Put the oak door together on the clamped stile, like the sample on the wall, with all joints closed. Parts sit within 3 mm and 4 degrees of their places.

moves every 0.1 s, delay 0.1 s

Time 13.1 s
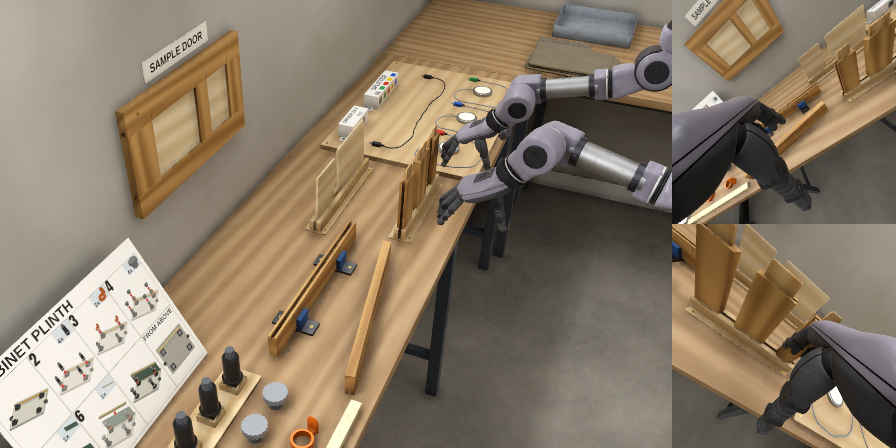C537 R591760657500600500408500539096t515488623i526605624m505606625r484606622l460602603e692686644 L575724548500600500592500461096t515512623i526395624m505394625r484394622l460398603e672682508

hold
R504499506502501501500 L499497501500499500500t500497501i500503501m500504500r500504500l501503501
R512497514505502502500 L498493503500498500500t500493501i499507501m500507500r501507500l501505503
R521495525509503503500 L495495508500496500500t500490501i499510501m500510500r501510500l501507503
R528493533512505504500 L492500513500493499500t500489500i499510500m500510500r501510500l501506503
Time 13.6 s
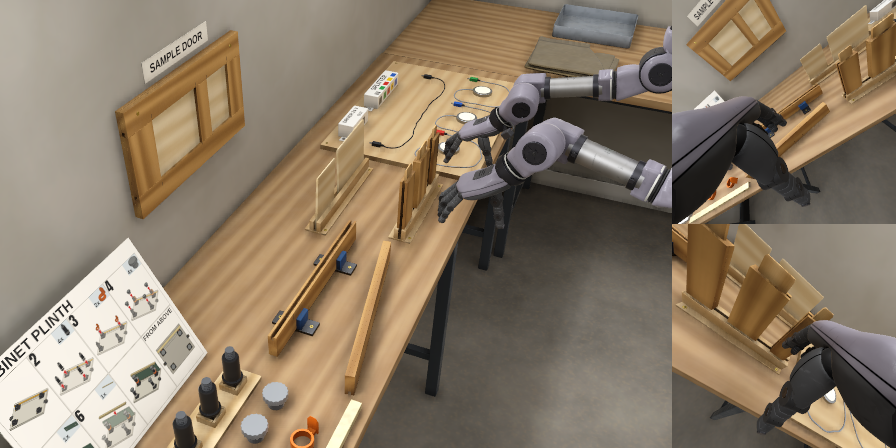C537 R595759663497600507409495541096t515488623i526605624m505606625r484606622l460602603e697688643 L574722549500600500593500464088t515505624i525402626m505401625r485401622l461403606e671683510

R532489538514505505500 L488504519500489499500t500490500i499509500m500511500r501510500l501505502
R535486538515505505500 L485506523500487499500t500490500i499510500m500511500r501510500l501506502
R535482536516504506500 L485506523499487499500t500490500i499510500m500511500r501511500l502508502
R534478533516504506500 L487505520499489499500t500489500i499510500m500511500r501511500l502509501
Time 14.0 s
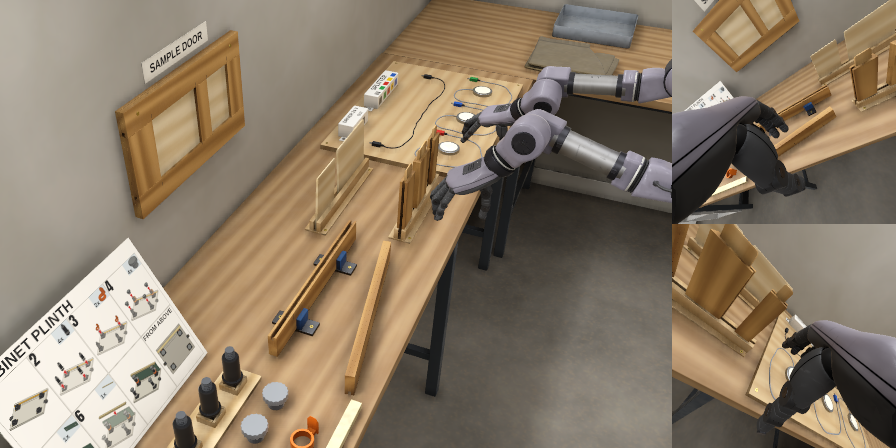C537 R609753679491596528413479545096t515488623i526605624m505606625r484606622l460602603e714691642 L568725557502600500598498480062t515492624i524415626m505415625r486415622l463411609e668689529

R535474530515503505500 L491507514499492500500t500489500i499510500m500511500r501511500l502510501
R535471526515502505500 L495510509499495500500t500494500i500503500m500502500r500505500l502508500
R535467523515502506500 L498509505t501476495i499512498m500506499r500504500l501507500
R534464520515502506500 L499505502500499500500t500501500i500503500m500502500l500501500
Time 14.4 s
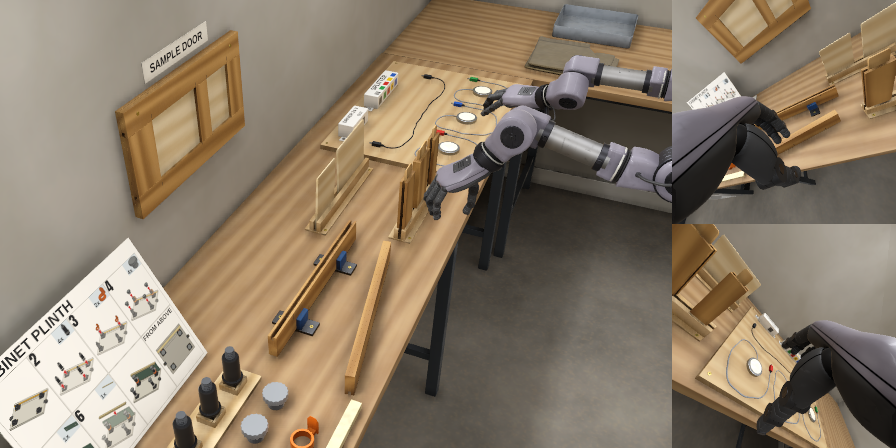C537 R624741691485587547417463542096t515488623i526605624m505606625r484606622l460602603e731691641 L566728562502600500599498488039t515478624i523425625m505423625r487424622l466423609e666690538

R532461518515501506500 Lt500503501l500502500
R531459514514500505500
R530457511514499505500
R528456508514499506500
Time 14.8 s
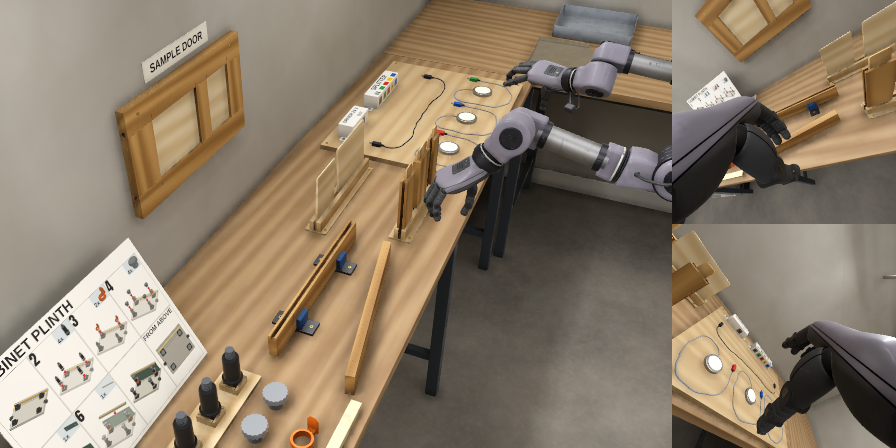C537 R636723697478574563421449533096t515488623i526605624m505606625r484606622l460602603e747688640 L566728562502600500599498489040t515481625i523426626m505426625r487425622l466425609e666690538

R526456506513499506500
R525456504512499505500
R521461503510499504500
R516471501508499504500
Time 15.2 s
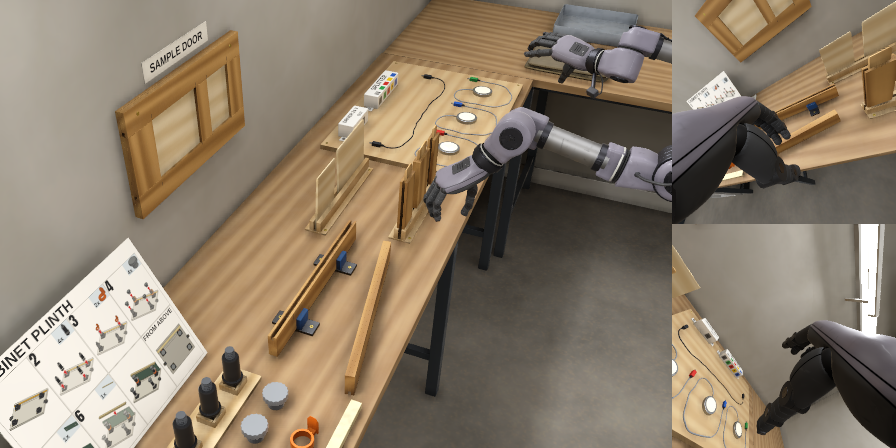C537 R646705700472561574424438522096t515488623i526605624m505606625r484606622l460602603e759683640 L566728562502600500599498488040t515481625i523426626m505426625r487425622l466425609e666690538

R509482501
R504493500502500501500
hold
hold
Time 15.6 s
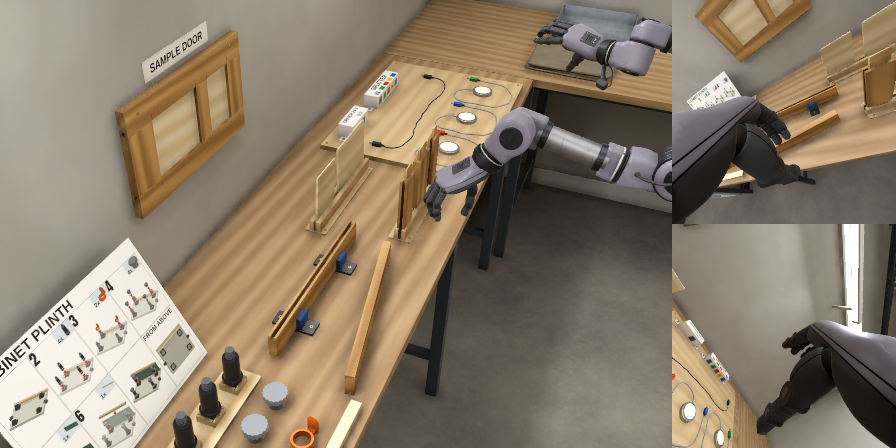C537 R649700700470557576426436519096t515488623i526605624m505606625r484606622l460602603e763681639 L565728562502600500599498488040t515481625i523426626m505426625r487425622l466425609e666690538

hold
B502497495
B508489482
B517479464
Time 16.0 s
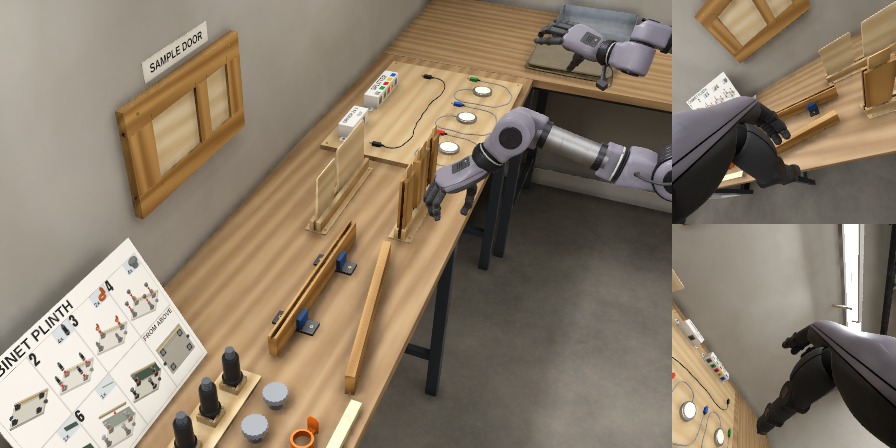C537 R650701702471557577426436520096t515488623i526605624m505606625r484606622l460602603e763681640 L565728566502600500599498487040t515481625i523426626m505426625r487425622l466425609e665690541

B524468448
B529461437
B530458431
B530458430
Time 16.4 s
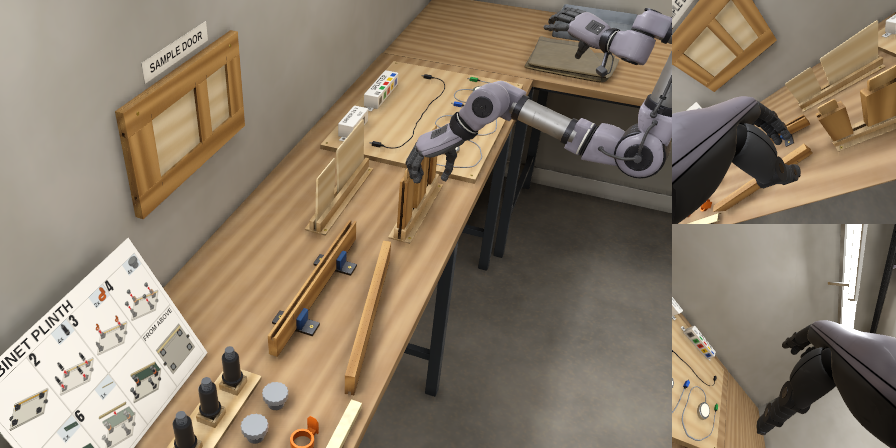C537 R668700733487557581431436534096t515488623i526605624m505606625r484606622l460602603e766681649 L558728616502600499595498468040t515481625i523426626m505426625r487425622l466425609e653690567

B527462437
B523468448
B516478464
B508490483
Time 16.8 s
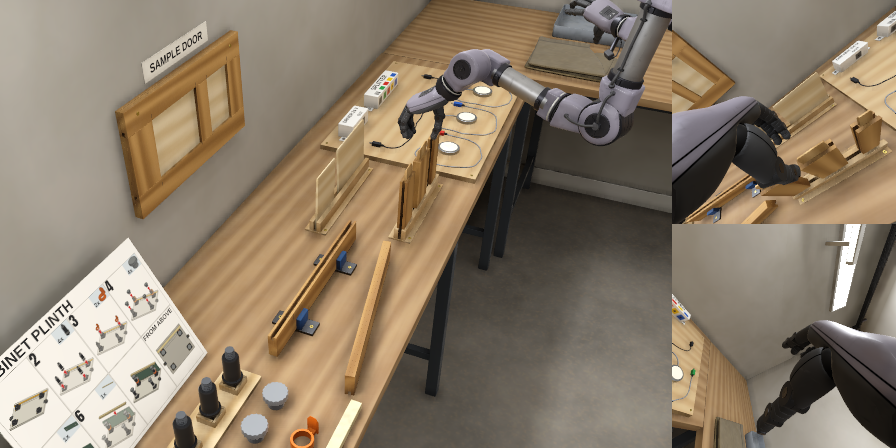C537 R684700751497557582436436542096t515488623i526605624m505606625r484606622l460602603e771681656 L559728650502600499590498456040t515481625i523426626m505426625r487425622l466425609e646690593

hold
hold
hold
hold
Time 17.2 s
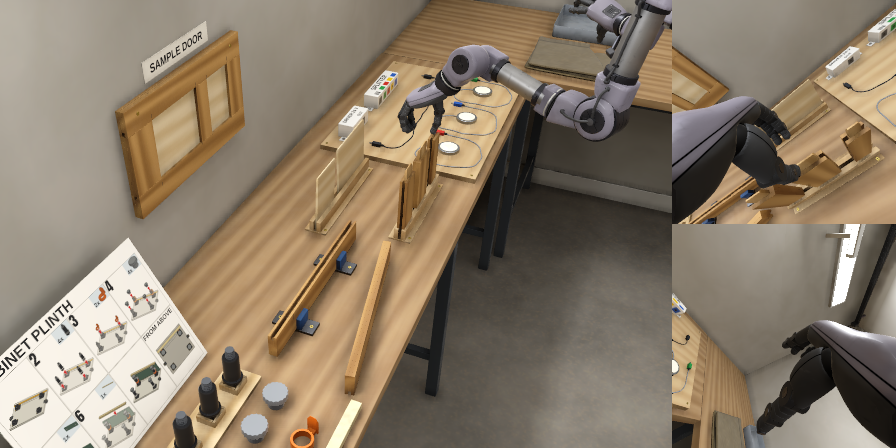C537 R685700751498557582437436543096t515488623i526605624m505606625r484606622l460602603e771681656 L559728650502600499589498455040t515481625i523426626m505426625r487425622l466425609e646690594

hold
L501509501
L502519501500501500500
L503530502
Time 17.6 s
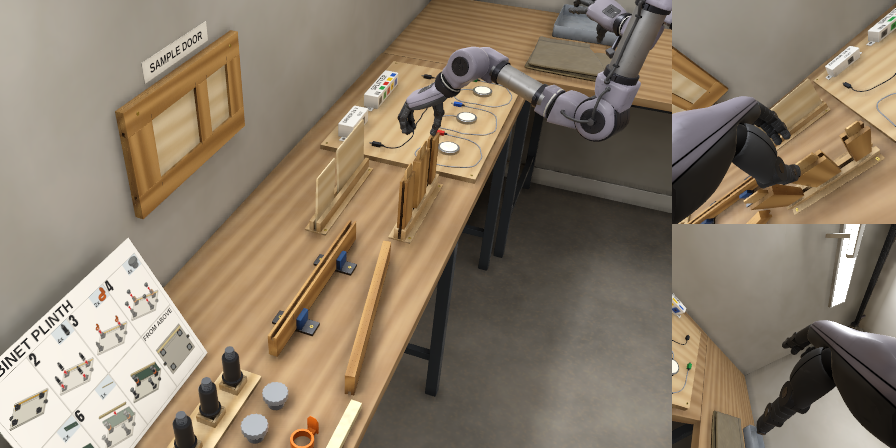C537 R685700752498557582437436543096t515488623i526605624m505606625r484606622l460602603e771681656 L560732651502600499589498455040t515481625i523426626m505426625r487425622l466425609e647690594

L503536502500501500500
L502541501
L501541500
L500540500
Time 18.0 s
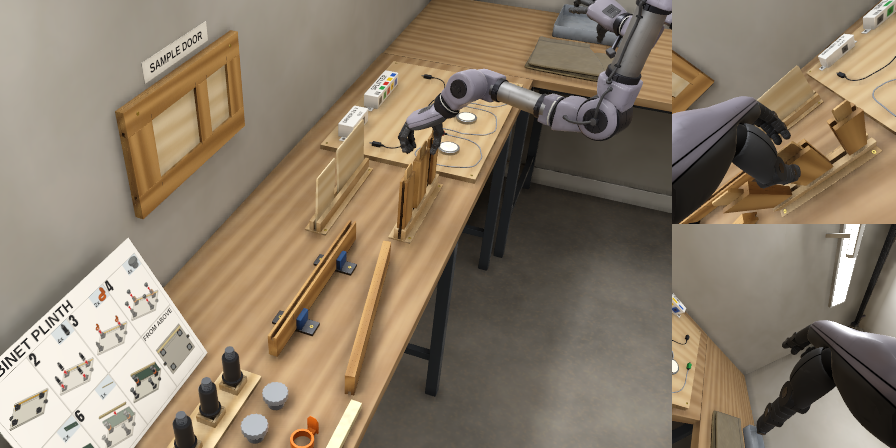C537 R685700751498557582437436543096t515488623i526605624m505606625r484606622l460602603e771681656 L560748651502600499589497454040t515481625i523426626m505426625r487426622l466425609e648691596

L500535500
L500528500
L500520500
L500510500
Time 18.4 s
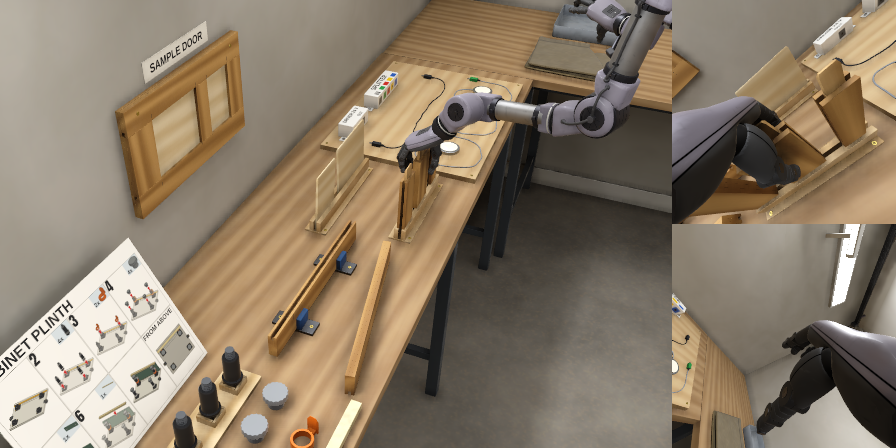C537 R685700752498557582437436543096t515488623i526605624m505606625r484606622l460602603e771681656 L560760651502600499589497454040t515481625i523426626m505426625r487426622l466425609e647690599

hold
hold
hold
hold
hold
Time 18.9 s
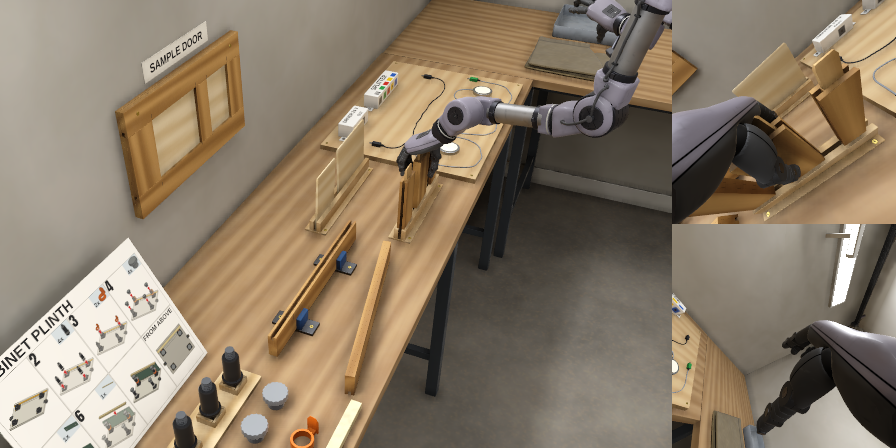C537 R685700752498557582437436543096t515488623i526605624m505606625r484606622l460602603e771681656 L560761651502600499589498454040t515481625i523426626m505426625r487426622l466425609e647690599

Lt500497500i500504500m500502500r500502500l500502500
Lt500494500i499507500m500506500r501506500l501505500
Lt500491500i499510500m500509500r501509500l502508500
Lt500489500m500510500r501510500l502510500
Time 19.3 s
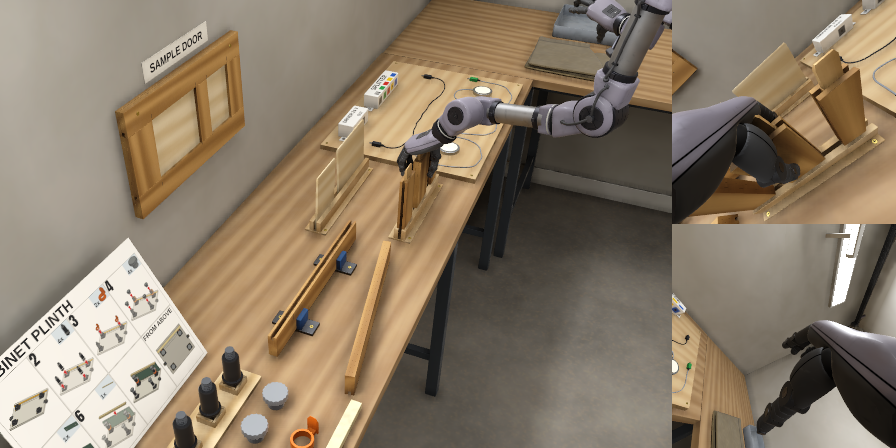C537 R685700752498557582437436543096t515488623i526605624m505606625r484606622l460602603e771681656 L560761651502600499589498454032t515477625i522431626m505430625r487430622l467428609e647690599

Lt500495500i499507500m500505500r500505500l501505500
Lt500500499m500505500r500505500l501505500
Lt500494498i500504499m500501500r501506500l501506500
Lt502478493i499511496m500504498
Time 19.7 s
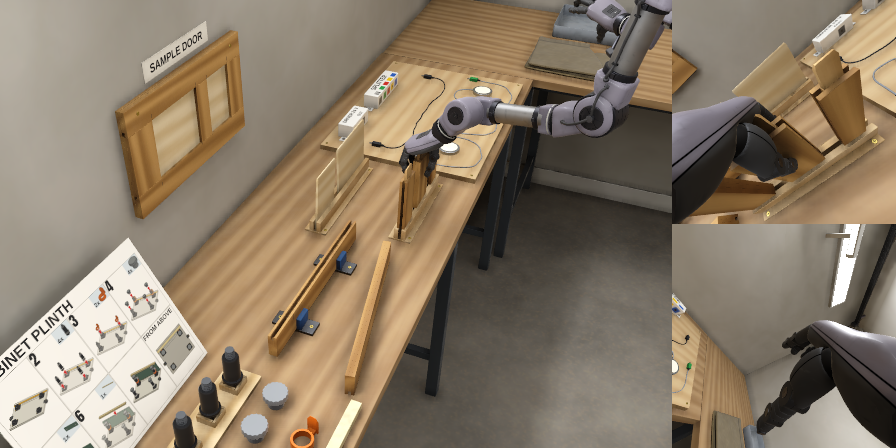C537 R685700752498557582437436543096t515488623i526605624m505606625r484606622l460602603e771681656 L560761651502600499589498454019t515472625i522438626m505438625r488438622l469437609e647690599

Lt504465485i499517492m500507496
Lt505461481i498521491m500509496r501507497
L500498501t505463482m500507497
L499489501i498522491m500509497l500502500
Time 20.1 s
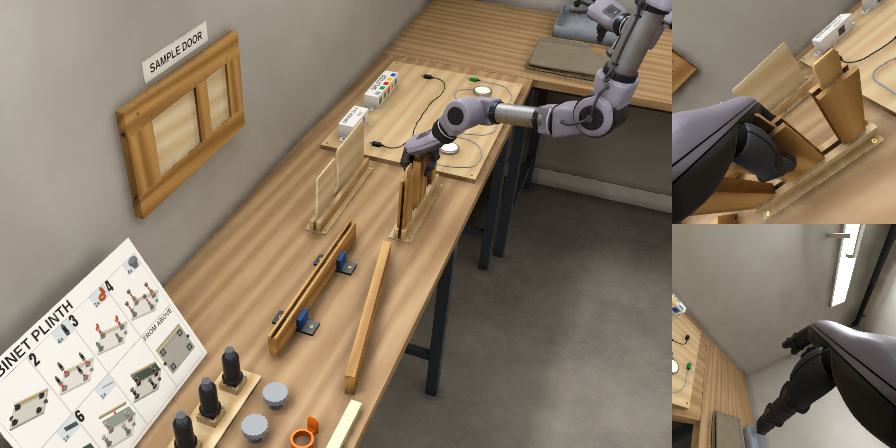C537 R685700752498557582437436543096t515488623i526605624m505606625r484606622l460602603e771681656 L561761651502600499589497454014t515468624i522439625m505439624r488441622l469441609e647690599

L499479501t504466484i498521492m500508497
L497474500t503470487i499518493m500507497r500506498
L493476501t503474490i499515494m500505498r500505498
L483482502500502500500t502479492i499513495m500504498r500504498l500502500
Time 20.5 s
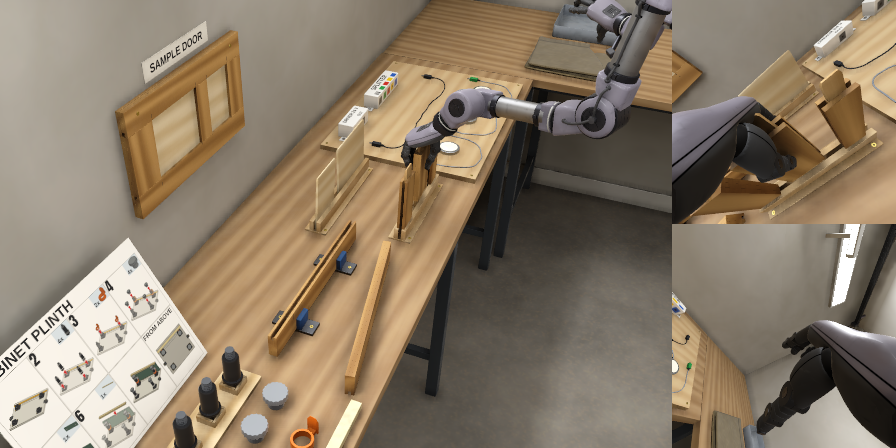C537 R685700752498557582437436543096t515488623i526605624m505606625r484606622l460602603e771681656 L560753651502600499589497454014t515468624i522439626m505439625r488441622l470442609e647690597

L472489504500503500500t502482494i499511496m500503499
L460491503500505500500t501484495i499510497m500502499r500503499l500501500
L454491502500506500500t501485495r500502499l500499500
L450488497500508500500t501483495i499511496
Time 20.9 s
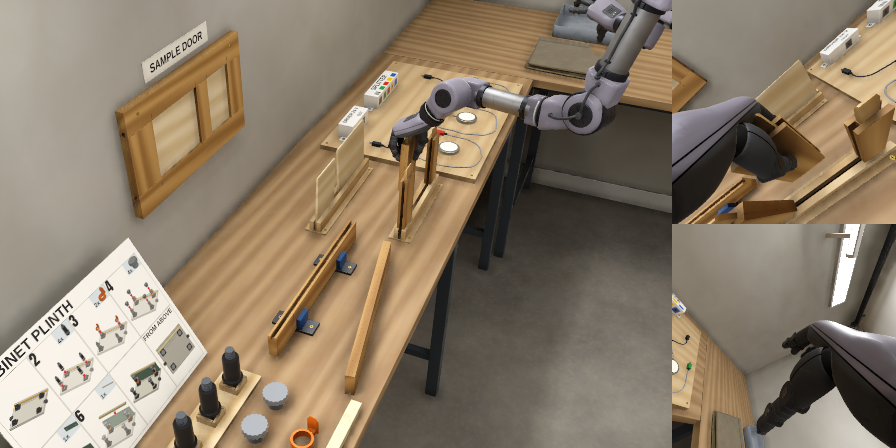C537 R685700752498557582437436543096t515488623i526605624m505606625r484606622l460602603e771681656 L548749653502600499586497449015t516469624i522438626m505439625r488441622l470443610e634687600

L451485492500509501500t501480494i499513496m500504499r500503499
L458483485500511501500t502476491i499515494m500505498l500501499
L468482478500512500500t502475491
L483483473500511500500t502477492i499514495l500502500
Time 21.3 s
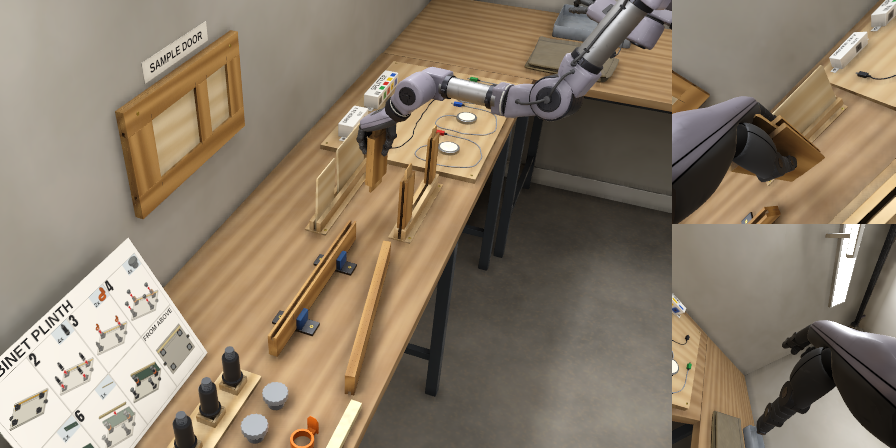C537 R685700752498557582437436543096t515488623i526605624m505606625r484606622l460602603e771681656 L529743649502600498578498438015t515469624i522439626m505439625r488441622l470443609e617680598

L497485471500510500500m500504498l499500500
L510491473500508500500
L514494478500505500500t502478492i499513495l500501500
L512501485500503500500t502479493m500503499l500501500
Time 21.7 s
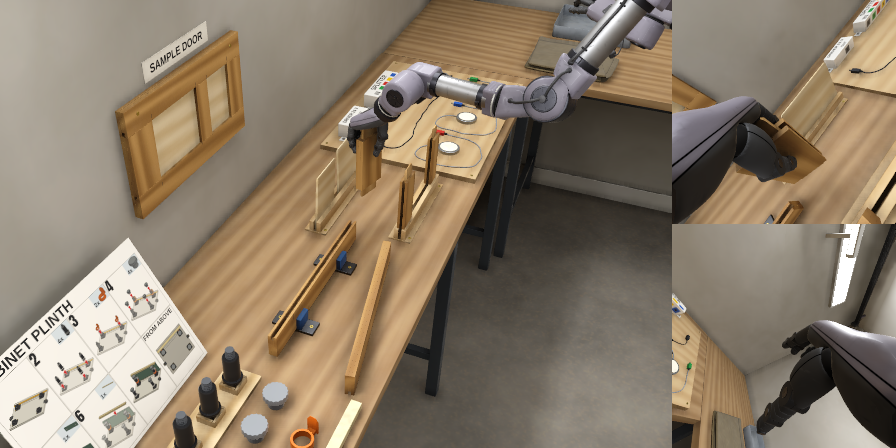C537 R685700752498557582437436543096t515488623i526605624m505606625r484606622l460602603e771681656 L528737637501600498569498428005t516462623i521443624m505441624r488442621l470443609e617679585

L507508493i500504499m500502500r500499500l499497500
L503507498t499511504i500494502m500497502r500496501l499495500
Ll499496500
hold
